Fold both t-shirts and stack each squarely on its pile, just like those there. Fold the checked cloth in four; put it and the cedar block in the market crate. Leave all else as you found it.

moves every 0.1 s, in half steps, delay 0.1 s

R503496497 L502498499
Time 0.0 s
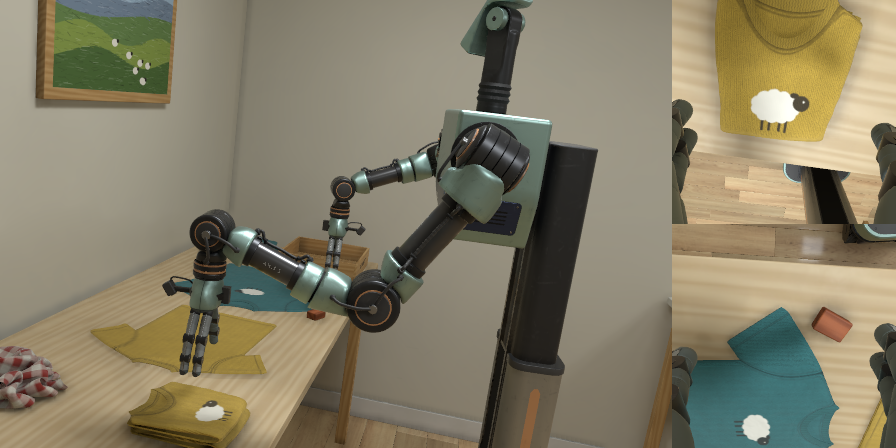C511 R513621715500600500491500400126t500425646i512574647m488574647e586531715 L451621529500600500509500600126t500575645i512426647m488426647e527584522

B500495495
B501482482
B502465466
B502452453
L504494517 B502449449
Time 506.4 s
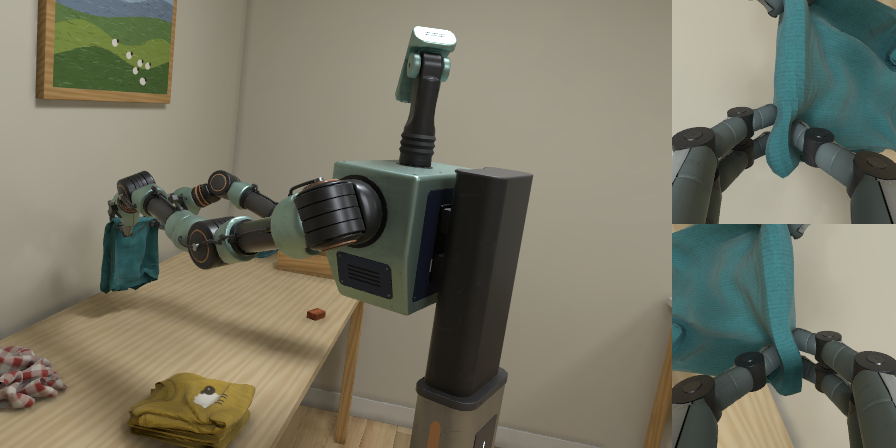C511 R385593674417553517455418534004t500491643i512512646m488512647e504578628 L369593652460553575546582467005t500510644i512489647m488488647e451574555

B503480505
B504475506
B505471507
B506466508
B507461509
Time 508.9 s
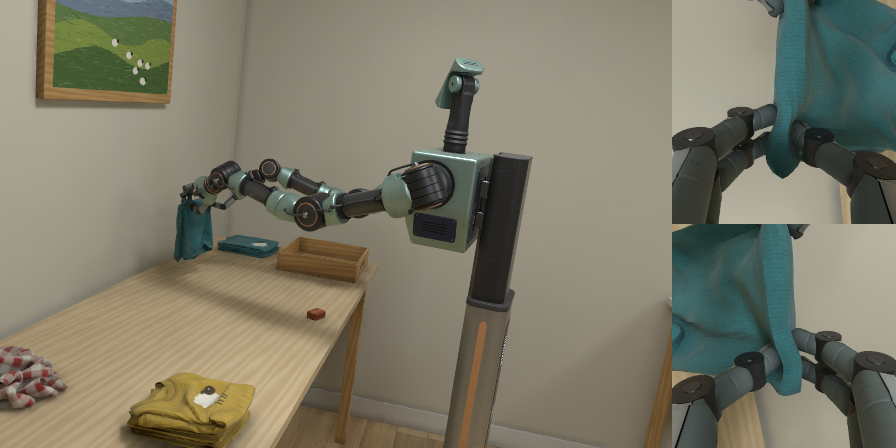C511 R404593775415553496448418522004t500490644i512512646m488512646e531578760 L394593750443553562553582479005t500510644i512489647m488488647e498574675

B514426518
B513429516
B513431516
B512434516
B512437515
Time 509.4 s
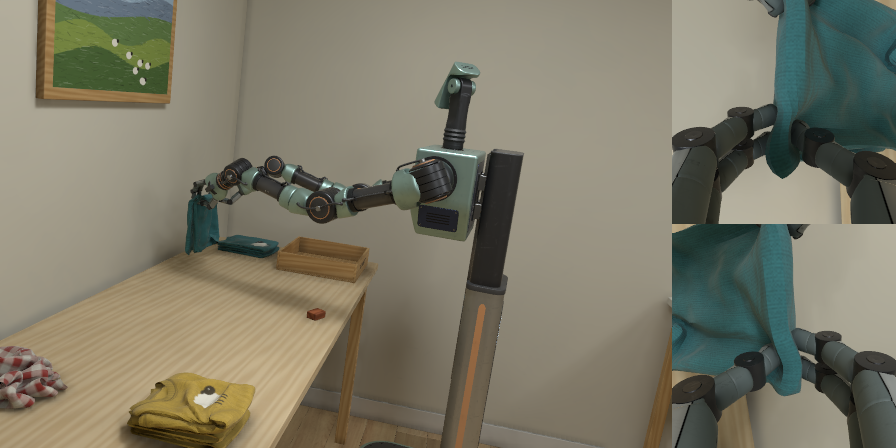C511 R405593800415553491447418519004t500490644i512512646m488512646e532578792 L397593775439553559554582482005t500510644i512489647m488488647e504574706

B511440514
R503496495 B511443513
B509447513
B509449512
B508455511
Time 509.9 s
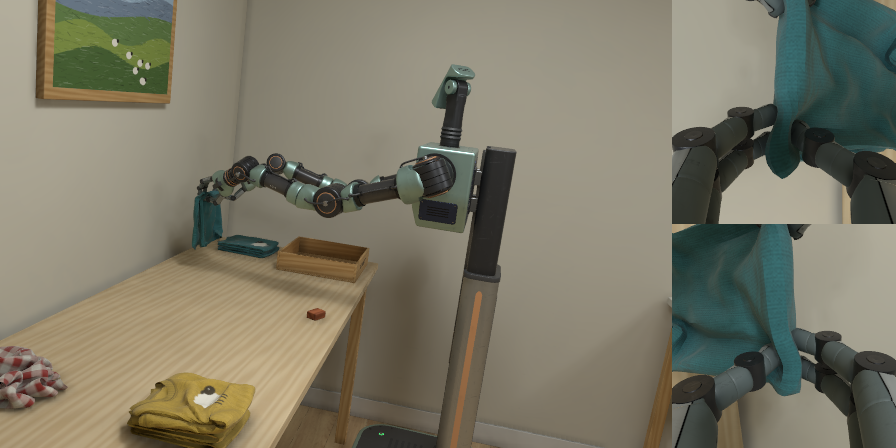C511 R405593819416553487446418516004t500490644i512512646m488512646e532578818 L398593794436553556555582485005t500510644i512489647m488488647e508574731

B508459510
B506464509
B505468507
B505472506
B504477505
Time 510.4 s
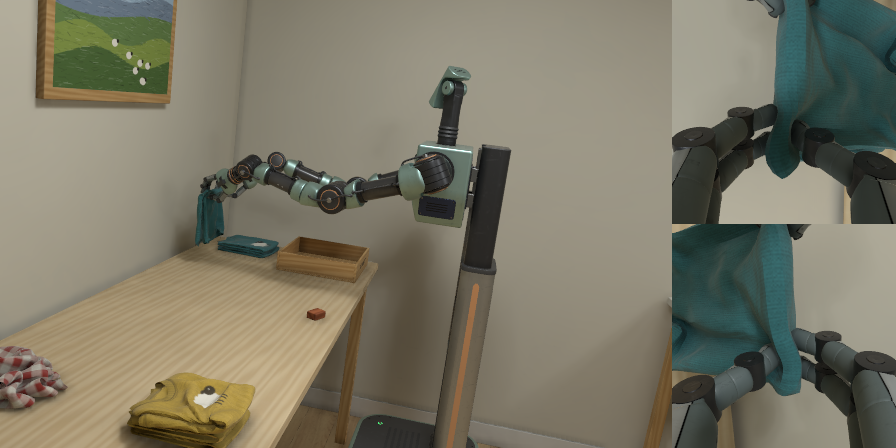C511 R404593832416553484445417514004t500490644i512512646m488512646e531578834 L398593806434553554555582486005t500510644i512489647m488488647e510574747

B503483504
B502487503
B502493502
hold
hold
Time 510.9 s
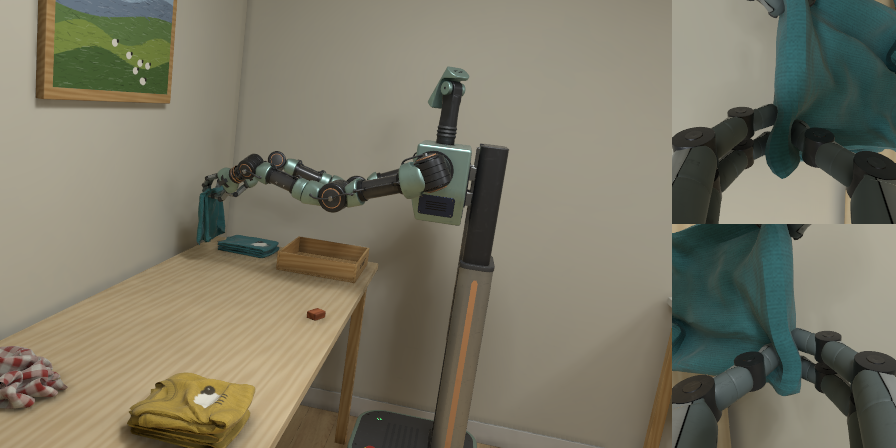C511 R403593836417553483445418514004t500490644i512512646m488512646e531578840 L397593810434553553555582487005t500510644i512489647m488488647e511574752

hold
hold
hold
hold
hold
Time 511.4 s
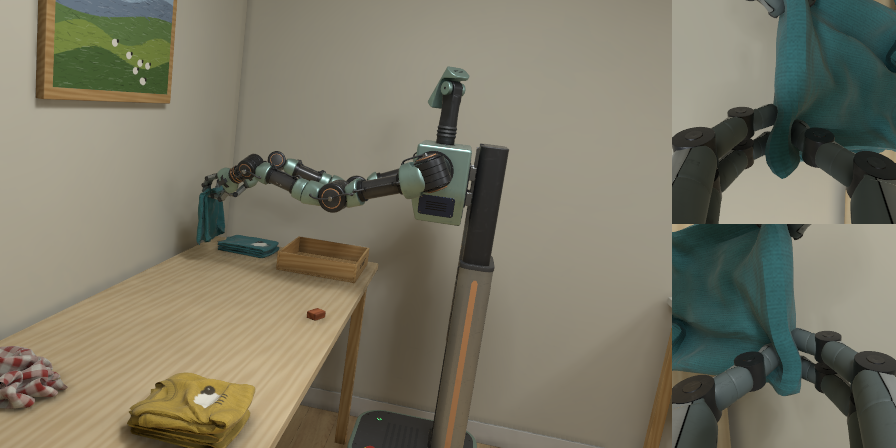C511 R403593835417553483445418514004t500490644i512512646m488512646e531578840 L397593810434553553555582487005t500510644i512489647m488488647e511574751

B500497500
B500488500
B500474501
B501460501
B501448500
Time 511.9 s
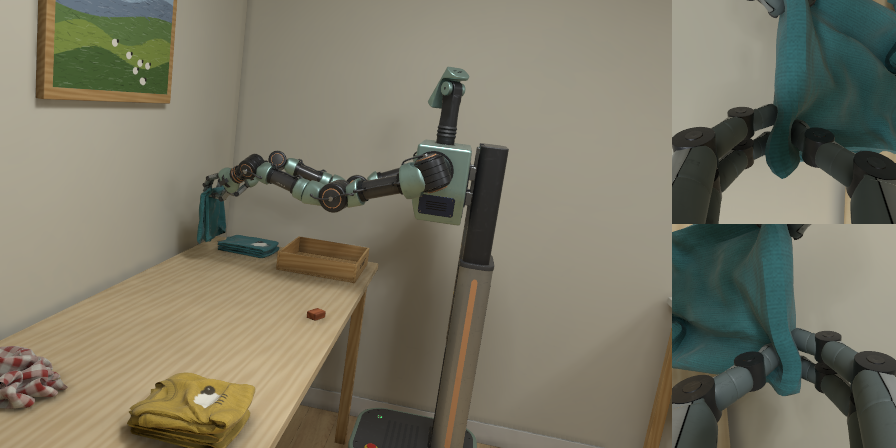C511 R404593840417553484445417513004t500490644i512512646m488512646e532578844 L398593815434553554555582488005t500510644i512489647m488488647e512574756

B501441500
B501436501
B501437501
B501441501
B501450501
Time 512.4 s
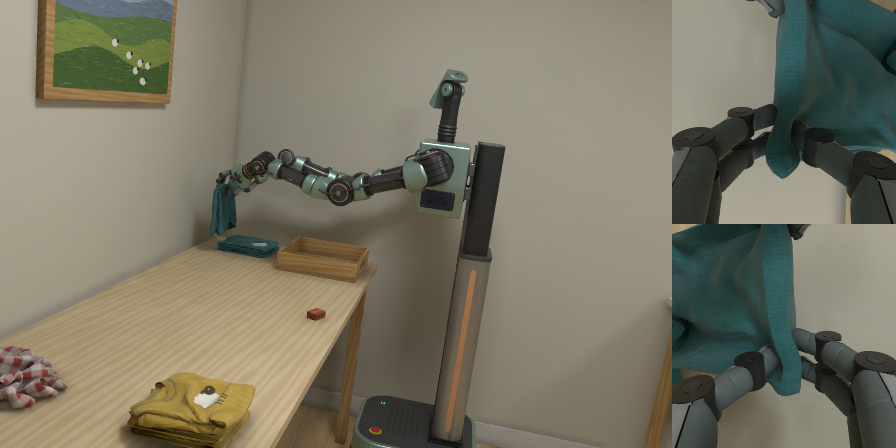C511 R411593876417553483445418514004t500490644i512512646m488512646e538578880 L405593850434553553555582487005t500510644i512489647m488488647e518574791

B501461500
B501473500
B500488500
hold
hold
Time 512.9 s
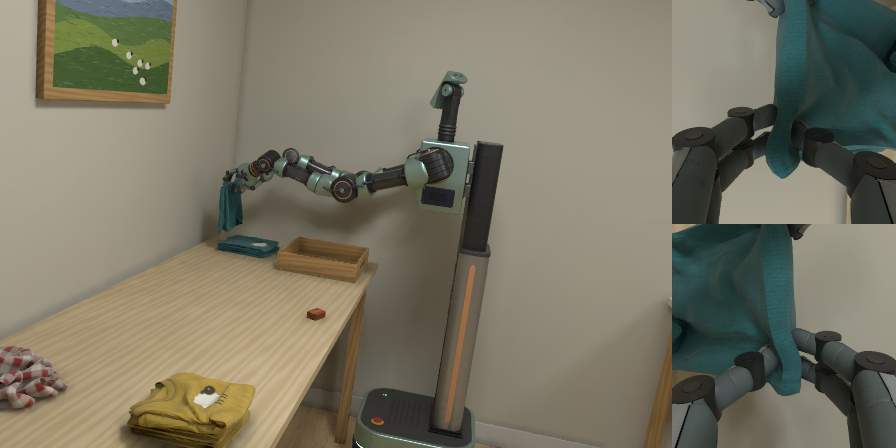C511 R413593887417553483445418514004t500490644i512512646m488512646e541578891 L407593862434553553555582487005t500510644i512489647m488488647e521574803

hold
hold
hold
hold
hold
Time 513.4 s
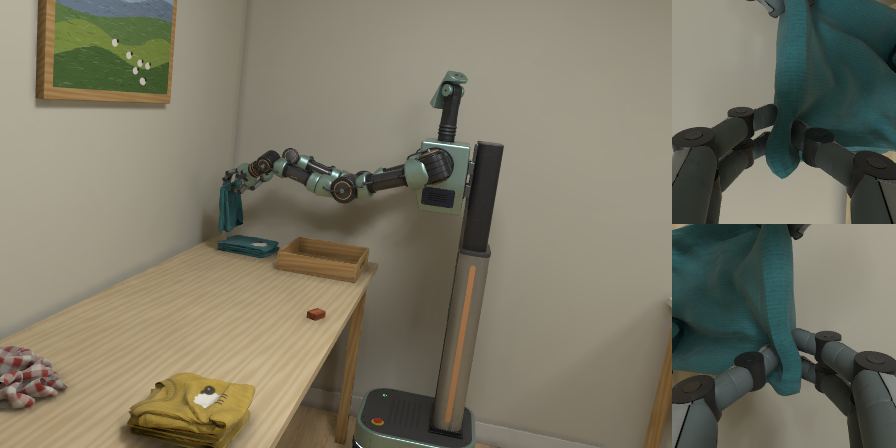C511 R413593887417553483445418514004t500490644i512512646m488512646e541578891 L407593861434553553555582487005t500510644i512489647m488488647e521574803

hold
hold
hold
hold
hold
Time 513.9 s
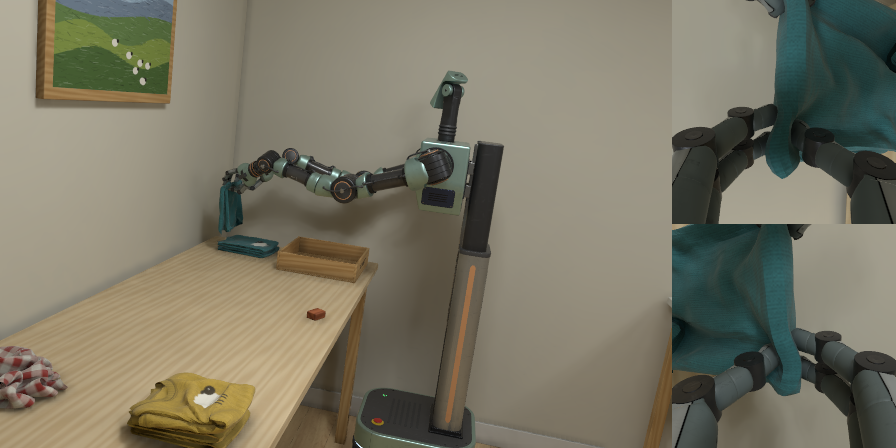C511 R413593886417553483445418514004t500490644i512512646m488512646e541578891 L407593861434553553555582487005t500510644i512489647m488488647e521574803

hold
hold
hold
hold
hold
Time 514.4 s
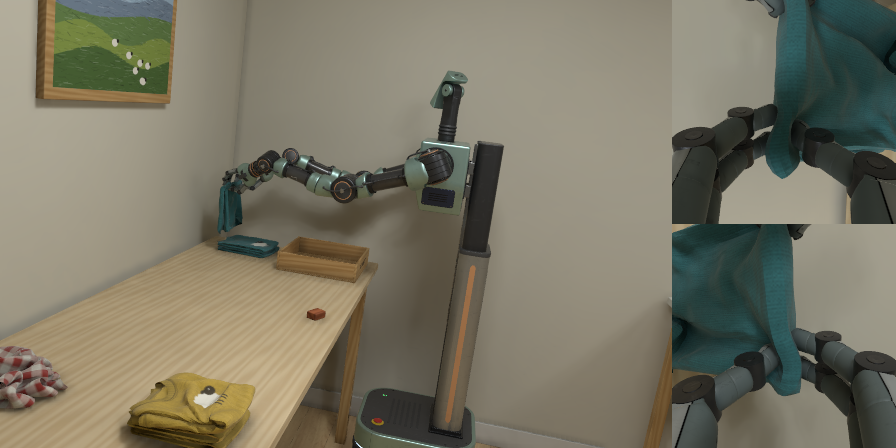C511 R413593886417553483445418513004t500490644i512512646m488512646e541578891 L407593861434553553555582487005t500510644i512489647m488488647e521574803

hold
hold
hold
hold
hold
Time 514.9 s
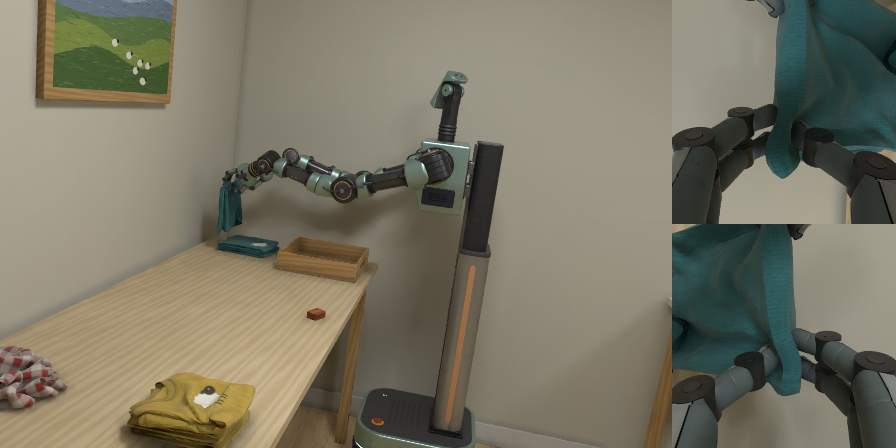C511 R413593886417553483445418513004t500490644i512512646m488512646e541578891 L407593861434553553555582487005t500510644i512489647m488488647e521574803

R501498502501500502500 L500498500501500502500
R495498504501500504500 L497498503501500504500
R491500505501500507500 L491498505501500507500
R489502506503500510500 L491502508503500510500
R491504508504500515500 L491506508503500513500
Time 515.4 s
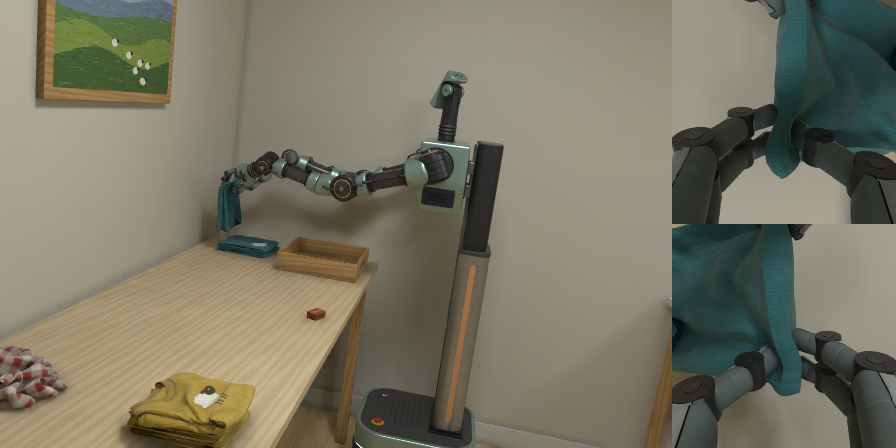C511 R411594887414549484449415513004t500490644i512512646m488512646e540577892 L405593862431549554552585488005t500510644i512489647m488488647e520572803

R492508506504500515500 L492510506503500516500
R495514504504500515500 L495512504503500516500
R500518503503500513500 L500518503503500513500
R508526501502500506500 L509526498
R517528496500500497500 L519530495500500497500
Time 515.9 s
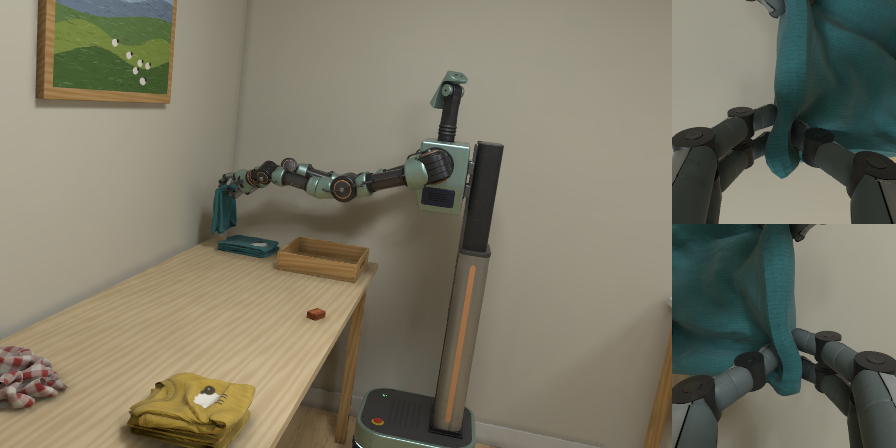C511 R409598889410540485458410510004t500490644i512512646m488512646e542580892 L403598864427540555542590490005t500510644i512489647m488488647e521574803

R528530493497500490500 L529530494498500491500
R534526491496500485500 L535526492497500487500
R538524493496500483500 L539524491496500483500
R539524491496500483500 L541524490495500481500
R536522491496500483500 L538522493495500481500
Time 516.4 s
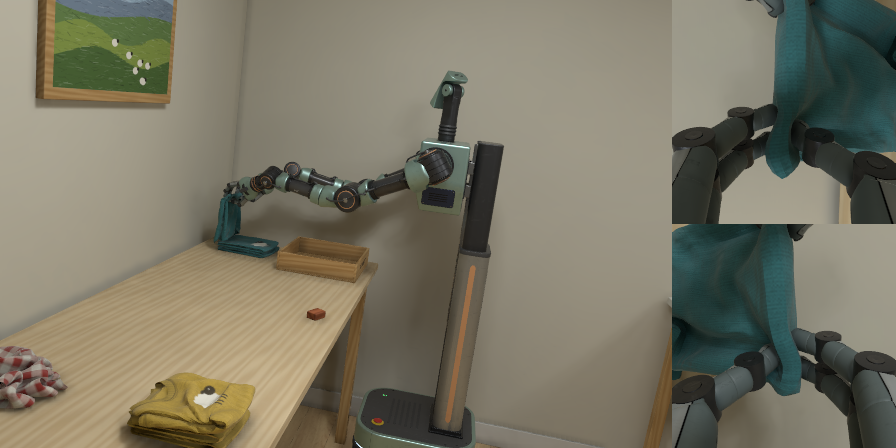C511 R416605887415550484448415512004t500490644i512511646m488512646e545586891 L410605862432550553552585488005t500510644i512489647m488488647e524581803

R535522492496500483500 L535520492496500483500
R535520492496500483500 L534520491496500483500i500509496
R535522492495500481500 L534522491496500483500
R534520491495500481500 L534522491495500481500
R532520492496500483500 L534520491496500483500
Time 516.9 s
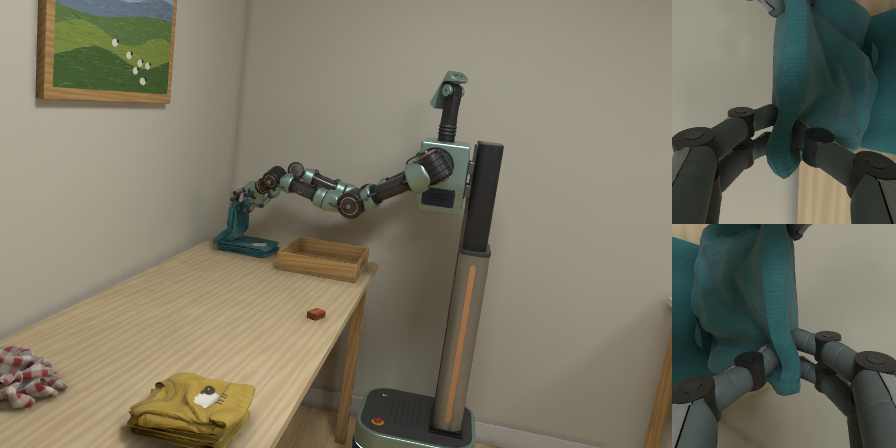C511 R425612885425563481434426516004t500490644i512511646m488512646e548590889 L419613860441563551566574484005t500510644i512489646m488488646e528587803

R534522491498500481500 L535520492496500483500
R532522492498500481500i500492497 L535522492495500481500
R532522492496500483500 L532522492495500481500
R533522493495500481500 L531522493496500483500
R532524492495500481500 L532524492498500481500
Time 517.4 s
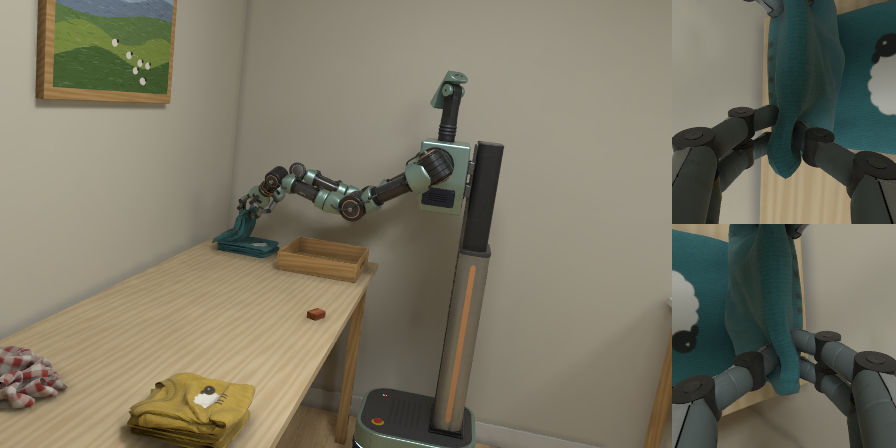C511 R433619883436574479423439519005t500490644i512511646m488512646e549592888 L427619858453574548577561481004t500510644i512489646m488489646e530589803

R531524493496500483500 L532526492498500481500
R532528492496500483500 L529528492495500481500
R531528493496500483500 L528528493495500481500
R526526494496500483500 L526524494496500485500
R522522495496500485500m500492497 L523524494497500487500
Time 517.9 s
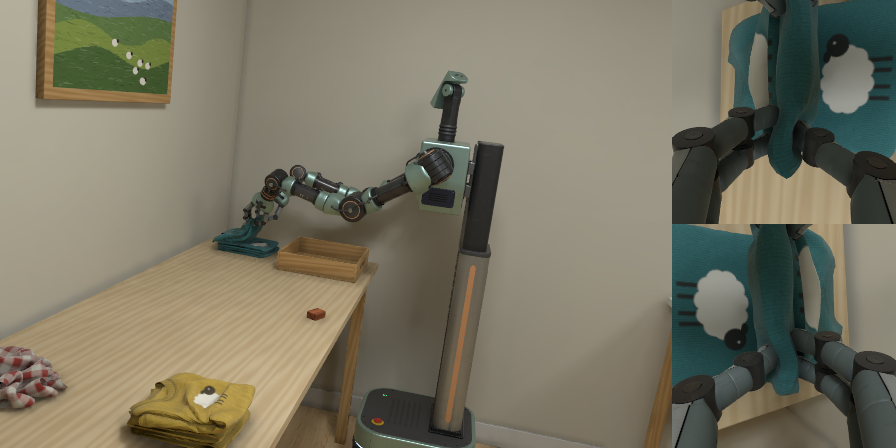C511 R441627881448582476415452521005t500489644i512511646m488511646e550593888 L434627856465582545585548480004t500511644i512490646m488489646e530590803

R517518496497500490500 L520520496497500490500
R516516497498500491500 L516514495497500490500
R513512497499500493500 L513512497
R509506498499500496500 L509508498499500496500
R506502498
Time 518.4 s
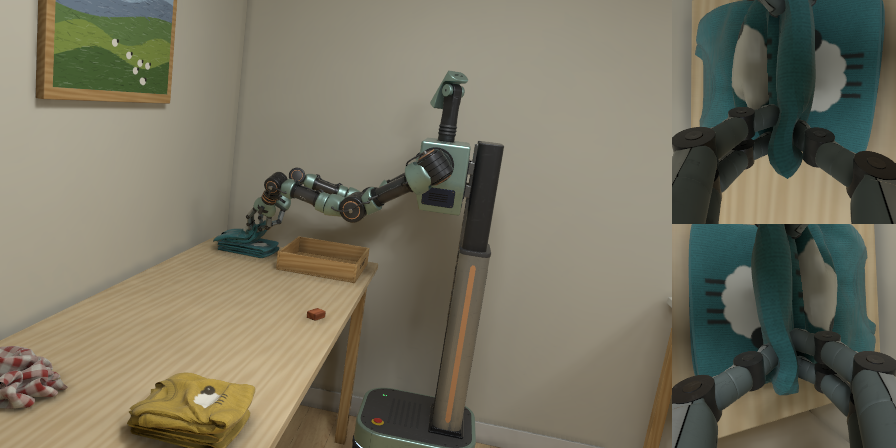C511 R444631880454585475411459522005t500489644i512511646m488511646e550593888 L438632855471585544589541479004t500511644i512490646m488489646e530590803

L504498499
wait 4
R503498500 L504498499
R508502501500500497500 L507502499500500497500
R511506501499500496500 L511506501499500496500
R517512502498500494500 L516512500499500493500
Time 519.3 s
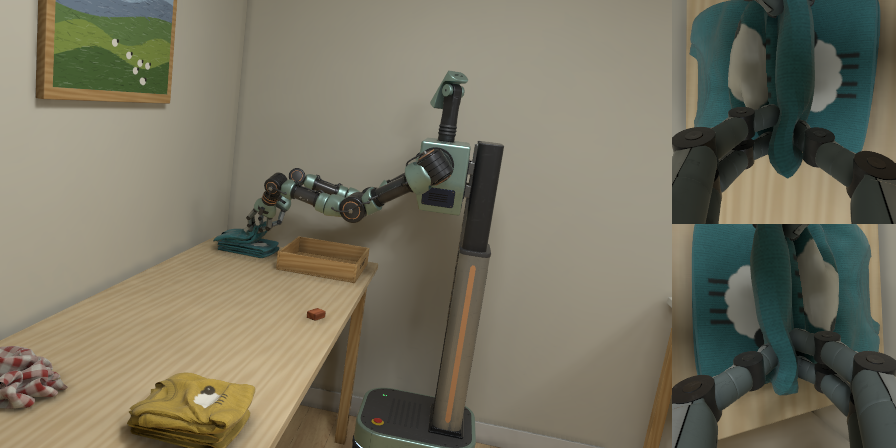C511 R445632880455586474411460522005t500489644i512511646m488511646e550593889 L439632855472586544589540479004t500511644i512490646m488489646e530590803

R520518502498500491500 L520516499498502491500
R521520501497500490500 L519518498498500491500
R519520498497500490500 L519518498498500491500
R519522498497500490500 L519522498498500491500
R516520497498500491500 L517522496498500491500
